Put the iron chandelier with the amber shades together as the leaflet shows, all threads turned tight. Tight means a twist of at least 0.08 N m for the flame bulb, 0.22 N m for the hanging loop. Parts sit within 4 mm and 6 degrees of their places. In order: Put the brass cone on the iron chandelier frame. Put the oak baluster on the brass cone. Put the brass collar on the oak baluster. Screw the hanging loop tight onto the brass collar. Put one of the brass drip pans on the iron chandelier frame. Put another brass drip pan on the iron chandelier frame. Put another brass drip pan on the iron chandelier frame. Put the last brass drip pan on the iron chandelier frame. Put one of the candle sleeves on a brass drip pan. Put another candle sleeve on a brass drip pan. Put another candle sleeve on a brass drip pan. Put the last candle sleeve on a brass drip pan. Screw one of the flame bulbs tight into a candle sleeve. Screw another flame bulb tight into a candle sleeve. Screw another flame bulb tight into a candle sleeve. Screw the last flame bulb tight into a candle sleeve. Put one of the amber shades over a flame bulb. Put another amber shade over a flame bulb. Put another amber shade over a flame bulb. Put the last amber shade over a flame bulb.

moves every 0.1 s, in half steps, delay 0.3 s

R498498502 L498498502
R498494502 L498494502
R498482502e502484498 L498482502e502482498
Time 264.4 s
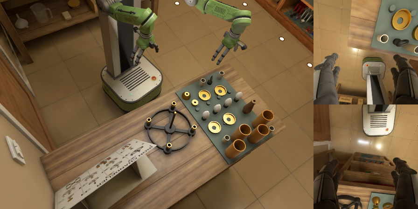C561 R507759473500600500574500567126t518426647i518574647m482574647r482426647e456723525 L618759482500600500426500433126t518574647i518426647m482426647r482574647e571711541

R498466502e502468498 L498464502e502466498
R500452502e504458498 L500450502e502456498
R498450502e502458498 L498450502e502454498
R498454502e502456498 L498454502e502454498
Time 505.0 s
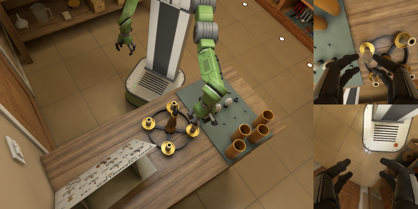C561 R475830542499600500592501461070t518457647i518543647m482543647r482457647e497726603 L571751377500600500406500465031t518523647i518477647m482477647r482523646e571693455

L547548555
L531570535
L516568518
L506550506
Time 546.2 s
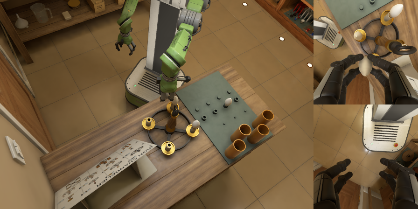C561 R475830542499600500592500461070t518457647i518543647m482543647r482457647e497726603 L529735396501600501511501401008t519511646i518487646m482486647r482514646e553691466

L455566457496468502500
L469562469496480502500
L482548482496492502500
L494528494
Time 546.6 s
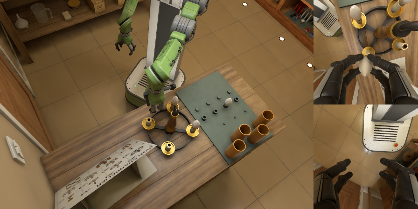C561 R475830542499600500592500461070t518457647i518543647m482543647r482457647e497726603 L517744386501600502537501407008t519511646i518487646m482486647r482514646e545692456

hold
L502500502
hold
hold
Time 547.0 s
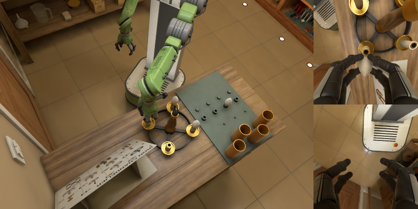C561 R475830542500600500592500461070t518457647i518543647m482543647r482457647e497726603 L512755381501600501546501411008t519511646i518487646m482486647r482514646e542691452

L506500502500500502500
L510502504
L512504506498500502500
L512504508498500502500
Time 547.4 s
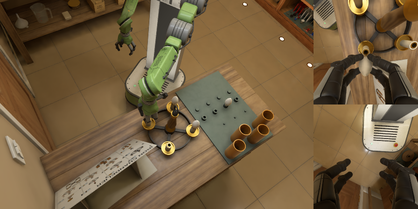C561 R475830542499600500592500461070t518457647i518543647m482543647r482457647e497726603 L512755381500600500546500411008t519511646i518487646m482486647r482514646e542692452

L510504508500500502500
L508504506500500502500
L506508504
L504508502
